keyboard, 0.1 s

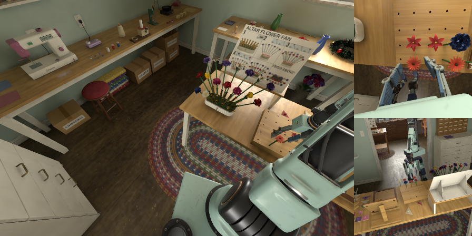R 562 626 309, 1 99 15, 94 4 -34, 73. Base. Camera 787, 0 82 57, 100 0 0

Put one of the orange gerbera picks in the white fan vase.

> d1 f6 s1
